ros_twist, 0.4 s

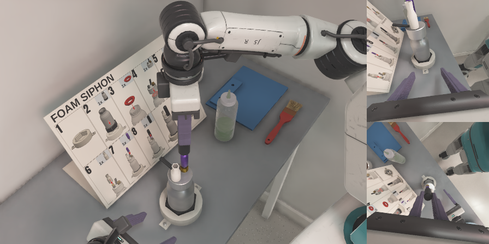R 445 60 308, -1 0 -100, -84 54 0, 25. L 403 178 64, 16 -71 -69, -98 -22 0, 86. Base. Camera 77 333 909, 51 -37 -78, -60 -80 -1

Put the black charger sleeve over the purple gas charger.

right_twist: {linear: {x: 0.001, y: -0.001, z: -0.009}, angular: {x: 0.00, y: 0.00, z: 0.00}}
right_gripper: {position: 0.001}
left_twist: {linear: {x: 0.000, y: 0.000, z: 0.000}, angular: {x: 0.00, y: 0.00, z: 0.00}}
left_gripper: {position: 0.086}
cmd_vel: {linear: {x: 0.000, y: 0.000}, angular: {z: 0.000}}
